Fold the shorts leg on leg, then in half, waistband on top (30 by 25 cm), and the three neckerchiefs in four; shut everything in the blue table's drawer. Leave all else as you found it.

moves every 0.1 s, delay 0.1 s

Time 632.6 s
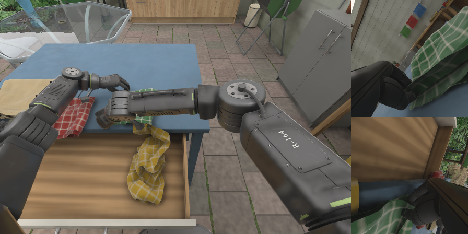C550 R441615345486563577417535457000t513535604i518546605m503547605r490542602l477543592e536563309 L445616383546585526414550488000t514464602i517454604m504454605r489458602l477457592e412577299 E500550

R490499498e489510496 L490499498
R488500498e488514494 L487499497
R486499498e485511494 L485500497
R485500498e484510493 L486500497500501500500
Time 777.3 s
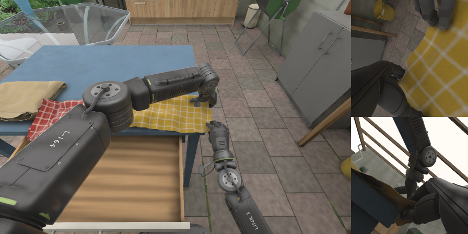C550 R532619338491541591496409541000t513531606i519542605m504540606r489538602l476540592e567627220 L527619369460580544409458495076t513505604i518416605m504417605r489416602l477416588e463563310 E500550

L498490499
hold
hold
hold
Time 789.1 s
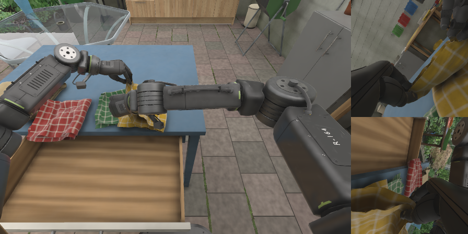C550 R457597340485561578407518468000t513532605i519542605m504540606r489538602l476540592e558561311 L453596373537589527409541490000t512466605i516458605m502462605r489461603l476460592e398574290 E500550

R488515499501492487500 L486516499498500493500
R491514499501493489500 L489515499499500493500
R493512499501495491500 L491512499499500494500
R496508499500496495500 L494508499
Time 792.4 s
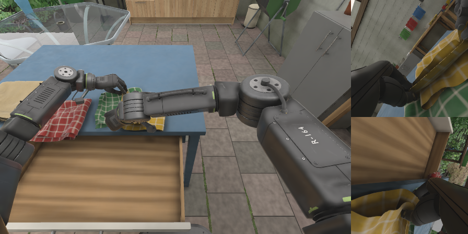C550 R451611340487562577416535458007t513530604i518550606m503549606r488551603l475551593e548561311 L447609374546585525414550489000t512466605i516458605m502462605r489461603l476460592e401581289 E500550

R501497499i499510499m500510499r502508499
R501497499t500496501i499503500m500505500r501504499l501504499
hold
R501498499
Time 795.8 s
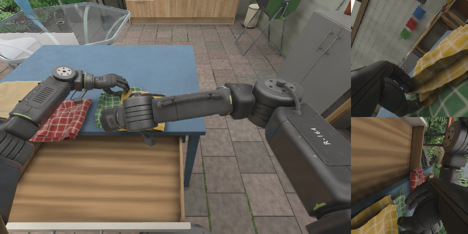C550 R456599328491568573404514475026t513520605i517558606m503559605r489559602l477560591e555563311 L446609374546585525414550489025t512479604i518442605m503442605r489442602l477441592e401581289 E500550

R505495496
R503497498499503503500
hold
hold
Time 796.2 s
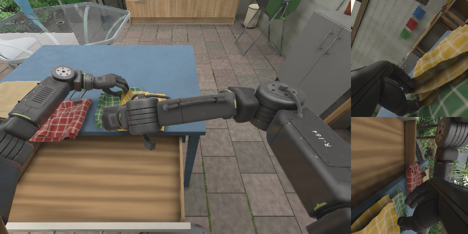C550 R457597327492570571402507482026t513520605i517558606m503559605r489559602l477560591e557565310 L445609374546585525414550489024t512479604i518443605m503442605r489442602l477441591e400581289 E500550

R501499499500500500500
hold
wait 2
R506499500499503503500 L500498499500499500500
R511498502497506506500 L499497499
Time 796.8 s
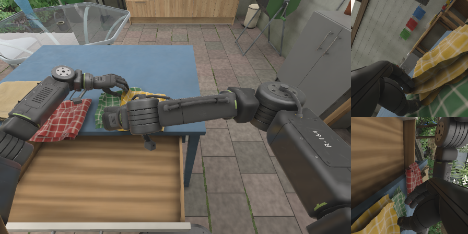C550 R458597327492570571402506483026t513520605i517558606m503559605r489559602l477560591e557565310 L445609374546585525414550489024t512479604i518443605m503442605r489442602l477440591e400581289 E500550

R516497504496510508500 L498496498499498500500
R519496505495511510500e519510496 L497495498499498500500
R520495505495512511500 L496495498499497500500
R522495505494513511500 L496495498
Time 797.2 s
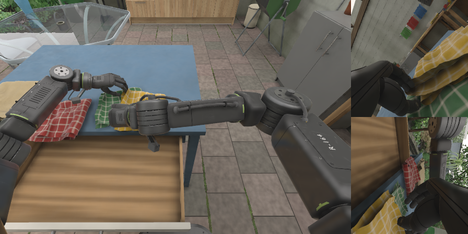C550 R463596328493573568400495494026t513520605i517558606m503559605r489559602l477560591e563569309 L444608373545585526414550486024t512479604i518443605m503442605r489442602l477440591e399580288 E500550

R522496505494514512500 L496495498499497501500
R523495506494514512500 L496495498
R524496507493515512500 L495495497499497501500
R524495506493514512500 L496495497
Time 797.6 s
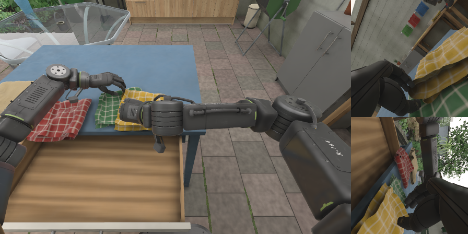C550 R470595330493577564402482511026t513520605i517558606m503559605r489559602l477560591e570574306 L442607373544586526414549483024t512479604i518443605m503442605r489442602l477440591e397580287 E500550

R524495506494514513500 L496495497499497500500
R524496506494514513500 L495495498499497500500
R523495506494515512500 L495495498499497500500e495494498
R522495506494514512500 L496495498499498500500
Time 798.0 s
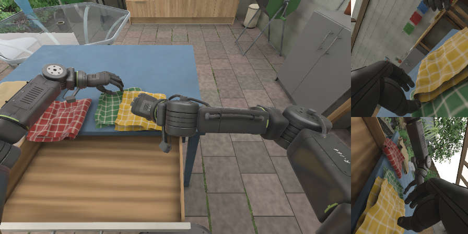C550 R478593333491580559409469528026t513520605i517558606m503559605r489559602l477560591e577579303 L440605373543586527415549480024t512479604i518443605m503442605r489442602l477440591e395579285 E500550

R521496505494513511500 L496495498499498501500
R521496506495513511500 L496496498499498501500
R519496505495512510500 L496496498499498501500
R517496504496511509500 L497496498500498500500
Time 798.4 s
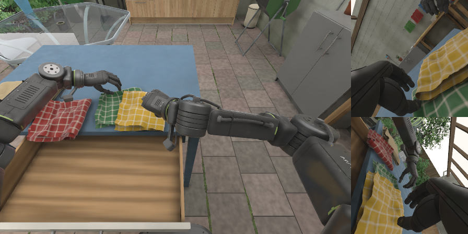C550 R485592335490583555419461544026t513520605i517558606m503559605r489559602l477560591e581583299 L438604372542587526415548477024t512479604i518443605m503442605r489442602l477440591e394577285 E500550

R512498502497507506500
R507499501 L500498499500499500500
hold
hold
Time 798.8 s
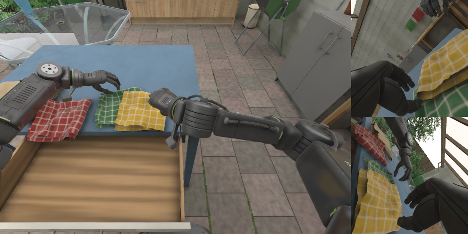C550 R487592335488584554424458550026t513520605i517558606m503559605r489559602l477560591e583584298 L438604372541587527416548476024t512479604i518443605m503442605r489442602l477440591e393577284 E500550

hold
L501497497499497501500t500498500i500502500m500503500r500503500l500503500
L502495495498495501500t500496500i500504500m500505500r500506500l500505500
L502493492497492502500t500496500i500504500m500505500l500505500
L503492491496490502500t500496500i500504500m500505500r500505500l500505500
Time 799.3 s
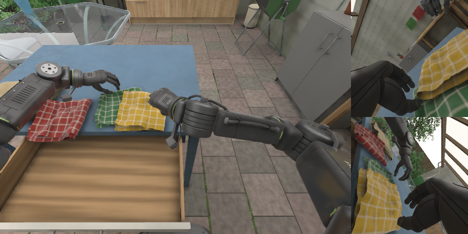C550 R487592335489584554424458550026t513520605i517558606m503559605r489559602l477560591e583584298 L438603372540588527416547472018t513476604i518445605m503445605r489446602l477444591e391576282 E500550

L503492490495489503500t500497500i500504500m500504500
L505491489494488503500t500496500
L506492488494486503500t500496499
L507493488493485504500t500499500i500501500
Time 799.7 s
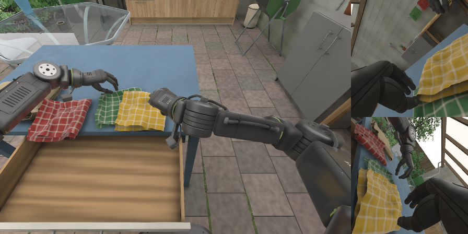C550 R487592335489584554424458550026t513520605i517558606m503559605r489559602l477560591e583584298 L438601369534590527418542461011t513473604i518449605m503450605r489449602l477448591e388574279 E500550

L508495487493485504500t500498500i500501500m500501500
L509497486494486503500t501493498i500504499m500503499
L511499485494486503500t500500501i500500501m501500500
L514501483494486503500t500502501i500499500m500499500
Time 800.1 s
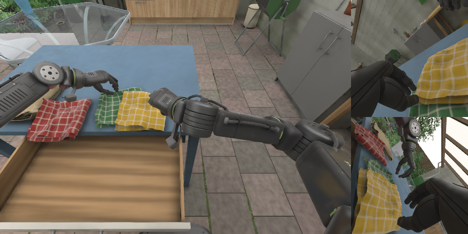C550 R487592335489584554424458550026t513520605i517558606m503559605r489559602l477560591e583584298 L441600365525594525426535443003t513467603i518452605m503452605r489450602l477448591e383569274 E500550

L517502483494486503500
L519504482494487503500
L520505483494487503500
L519507484494487503500
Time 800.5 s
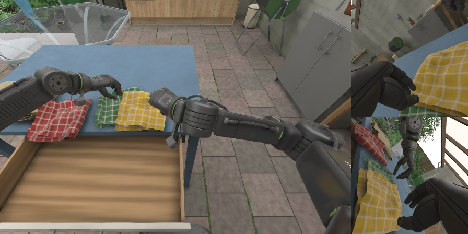C550 R487592335489584554424458550026t513520605i517558606m503559605r489559602l477560591e583584298 L446601359517596521435527429007t513470605i518451605m503450605r489450602l477448591e381566272 E500550

L518508485494487503500
L515509487494487503500
L512510489495489502500
L509513491497491502500
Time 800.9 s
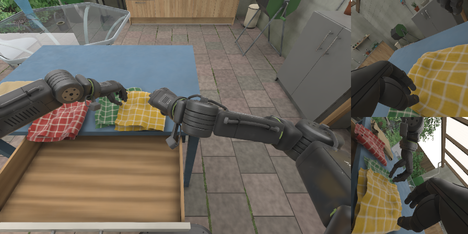C550 R487592335489584554424458550026t513520605i517558606m503559605r489559602l477560591e583584298 L451604354511598517445520419008t513470605i518450605m503450605r489450602l477448591e382567274 E500550

L507518492498495501500
L505523494e502506501
L504525495
L503524496
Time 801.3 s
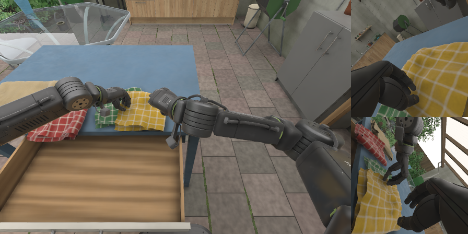C550 R487592335489584554424458550026t513520605i517558606m503559605r489559602l477560591e583584298 L453610352509598515450517415008t513470605i518450605m503450605r489450602l477448591e383569274 E500550

L502517497
L501508498
hold
hold
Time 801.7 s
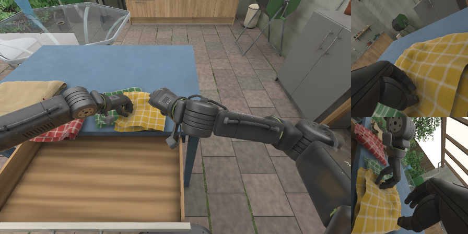C550 R487592335489584554424458550026t513520605i517558606m503559605r489559602l477560591e583584298 L453616352509598515450517415007t513470605i518450605m503450605r489450602l477448591e383571274 E500550

Lt500501500
hold
L501500500498500501500
L501501500495500503500
L501502500492500505500t499502500
L501502500491500506500
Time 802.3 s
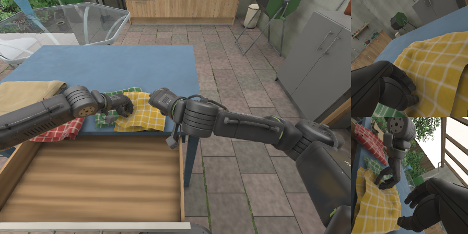C550 R487592336489584554424458550026t513520605i517558606m503559605r489559602l477560591e583584298 L453616352507599510450512415007t513470604i518450605m503450605r489450602l477448591e384571275 E500550

L501502500492500505500
hold
L501501499497500502500
Li500500501
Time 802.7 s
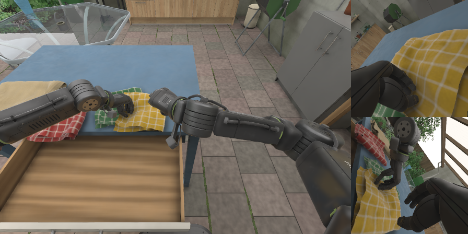C550 R487592335489584554424458550026t513520605i517558606m503559605r489559602l477560591e583584298 L453617352502600503449504414008t512470604i518450605m503450605r489450602l477448591e386570278 E500550

Lt501499500i500501500m500501500r500505500l500504500
Lt501494498i500503499m500502499r500506500l500506500
Lt501491497i500505498m500503499
Lt501494499i500503499
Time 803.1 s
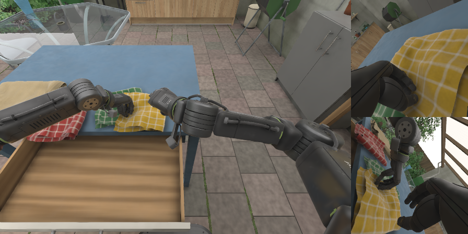C550 R487592335489584554424458550026t513520605i517558606m503559605r489559602l477560591e583584298 L453617352502600503449503414001t513466602i518452605m503452604r489455602l477453592e386570279 E500550

Lm500501500
Lt500501500
Lt500502500r500501500l500501500
L501500498t500503501
L502500497i500500501
L503500495t500503502i500499501
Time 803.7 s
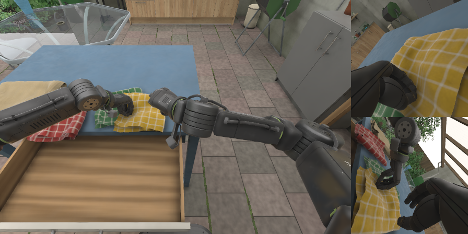C550 R487592335489584554424458550026t513520605i517558606m503559605r489559602l477560591e583584298 L453617351502600503449503414000t513465603i518453604m503453604r489456602l477455591e386570278 E500550

L504500493t500503501m500499501
L505500492t500502501m500500501r500501500l500501500
L505500492
L505500493
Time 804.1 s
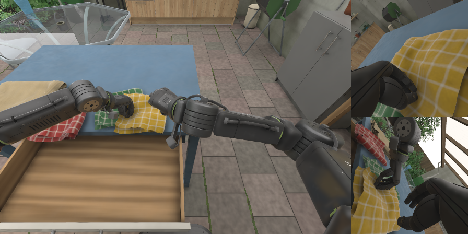C550 R487592335489584554424458549026t513520605i517558606m503559605r489559602l477560591e583584298 L454617350502600503449503414000t513466604i518453605m503453605r489457602l477455591e386570278 E500550

L504500493r500501500l500501500
hold
hold
hold
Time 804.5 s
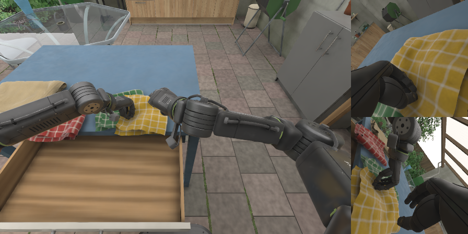C550 R487592335489584554424458550026t513520605i517558606m503559605r489559602l477560591e583584298 L455617348502600503449503414000t513466604i518453605m503453605r489458602l477456591e386570278 E500550

hold
L502500497
L503500495
L504500493
L505500491
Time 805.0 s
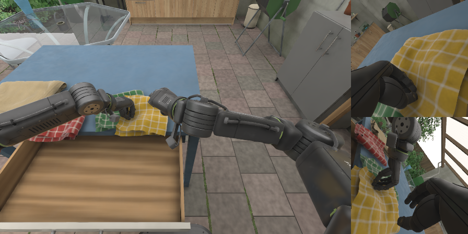C550 R487592335489584554424458550026t513520605i517558606m503559605r489559602l477560591e583584298 L456617347502600503449503414000t513466604i518453605m503453605r489458602l477457591e385571277 E500550

L505500490
L506500489
L506500489
L506500488
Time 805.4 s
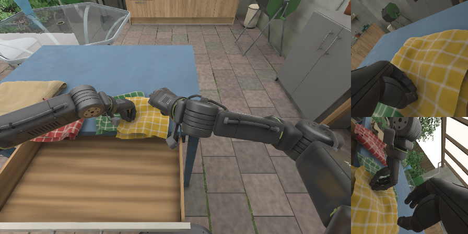C550 R487592335489584554424458550026t513520605i517558606m503559605r489559602l477560591e583584298 L457617344502600503449503414000t513466604i518453605m503453605r489458602l477457591e385571277 E500550

L506500488
L506500488
L506500489
L505500490
